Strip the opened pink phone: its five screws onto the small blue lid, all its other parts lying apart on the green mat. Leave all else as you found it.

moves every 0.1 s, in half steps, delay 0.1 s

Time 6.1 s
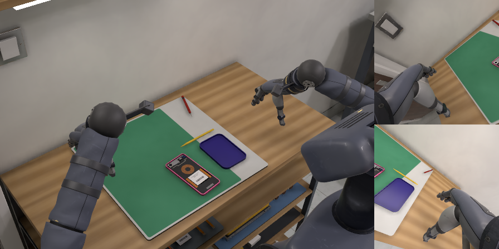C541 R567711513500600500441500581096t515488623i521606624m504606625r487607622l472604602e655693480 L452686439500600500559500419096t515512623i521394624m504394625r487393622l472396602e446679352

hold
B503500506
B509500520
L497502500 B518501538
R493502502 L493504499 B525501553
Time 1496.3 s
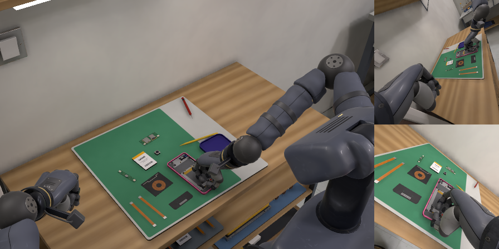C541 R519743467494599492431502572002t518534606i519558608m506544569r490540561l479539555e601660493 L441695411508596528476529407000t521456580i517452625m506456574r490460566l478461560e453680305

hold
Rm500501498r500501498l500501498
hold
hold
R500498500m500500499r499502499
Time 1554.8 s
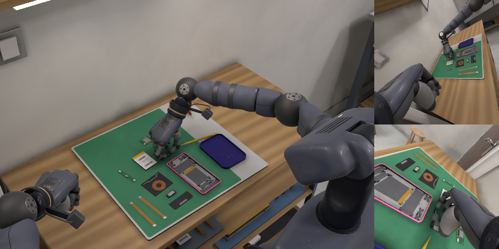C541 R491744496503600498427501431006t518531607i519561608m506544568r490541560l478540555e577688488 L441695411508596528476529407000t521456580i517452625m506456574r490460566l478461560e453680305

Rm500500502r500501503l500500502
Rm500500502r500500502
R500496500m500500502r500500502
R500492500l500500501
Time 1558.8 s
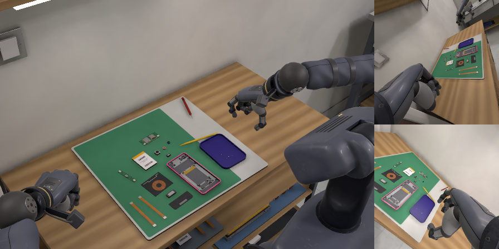C541 R546700488499600500425500566041t515508617i515585618m506544574r490540566l479539559e645653485 L441695411508596528476529407000t521456580i517452625m506456574r490460566l478461560e453679304

Lt500500503i500497501m500500501
Lt499502518i499483504m500499512r500501505l500500501
Lt497519538i500467504m499488532r499499524l501503514
Lt495542540i502457500m498459546r498473550l499490538
Lt496552525i504461497m498446538r497446550l494458547
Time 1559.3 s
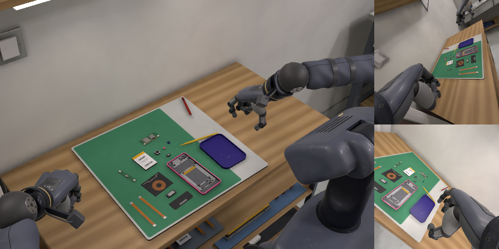C541 R546700488500600500425500566041t515508617i515585618m506544574r490540566l479539559e645653486 L441695411508596528476529407000t520458599i516436628m506456588r490462574l478463563e453679304

Lt498538508i503476497m499456518r498436529l493437529
Lt499520498i503484496m500476502l495445505
Lm500487499r500480498l499472493
Lr500494498l501490495
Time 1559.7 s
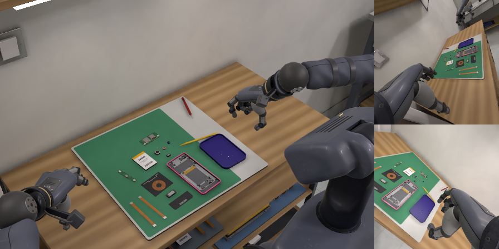C541 R546700488500600500425500566041t515508617i515585618m506544574r490540566l479539559e645653486 L441695411508596528476529407093t516508624i520399626m504402626r487399623l471406607e453679304

hold
Lt500501500
hold
hold
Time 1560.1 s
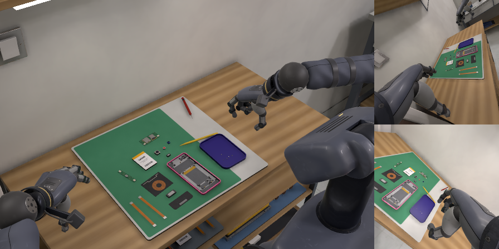C541 R546700488500600500425500566041t515508617i515585618m506544574r490540566l479539559e645653486 L441695411508596528476529407096t515512623i521394624m504394625r487393621l472396602e453679304

hold
hold
hold
hold
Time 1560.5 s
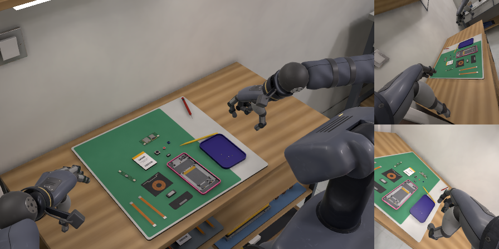C541 R546700488500600500425500566041t515508617i515585618m506544574r490540566l479539559e645653486 L441695411508596528476529407096t515512623i521394624m504394625r487393621l472396602e453679304

hold
hold
hold
hold
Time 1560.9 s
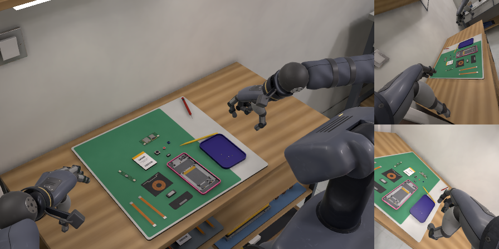C541 R546700488500600500425500566041t515508617i515585618m506544574r490540566l479539559e645653486 L441695411508596528476529407096t515512623i521394624m504394625r487393621l472396602e453679304

done
